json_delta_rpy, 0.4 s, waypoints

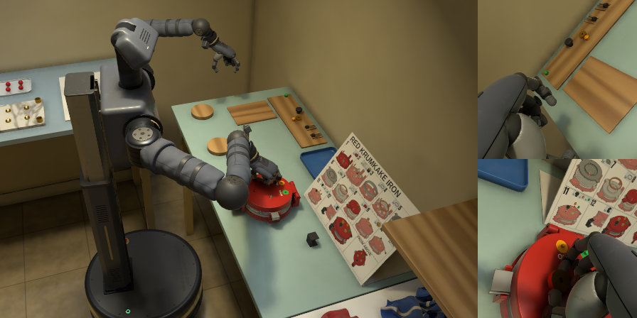R 476 -199 76, 0 2 -100, 93 -36 0, 12, tips 17 28 106, 17 65 108, 6 45 62, -10 43 56, -22 41 51. L 451 402 184, 0 0 -100, -98 18 0, 42, tips 15 -7 118, 15 -86 120, 7 -43 74, -10 -40 66, -21 -39 59. Base. Camera 67 -1402 1295, 19 73 -66, 98 -22 4

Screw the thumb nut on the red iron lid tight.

{"right": {"position": {"x": -1.4, "y": 0.6, "z": -0.3}, "rotation": {"roll": -0.8, "pitch": 0.0, "yaw": -49.5}, "grip": 0.00, "thumb": {"thumb_x": 0.9, "thumb_y": 7.0, "thumb_z": -3.0}, "index": {"index_x": 1.2, "index_y": -8.0, "index_z": -3.2}, "middle": {"middle_x": 0.0, "middle_y": 0.1, "middle_z": 0.0}, "ring": {"ring_x": -0.1, "ring_y": 0.3, "ring_z": -0.1}, "little": {"little_x": 0.4, "little_y": 0.0, "little_z": -0.1}}, "left": {"position": {"x": 0.3, "y": 0.4, "z": -0.7}, "rotation": {"roll": -0.1, "pitch": 0.1, "yaw": 0.0}, "thumb": {"thumb_x": -0.1, "thumb_y": 0.1, "thumb_z": 0.0}, "middle": {"middle_x": 0.0, "middle_y": 0.0, "middle_z": 0.1}, "ring": {"ring_x": 0.0, "ring_y": 0.1, "ring_z": -0.1}, "little": {"little_x": 0.2, "little_y": 0.0, "little_z": -0.3}}, "base": {"forward": 0.1, "left": 0.0, "turn_left": 0.0}}
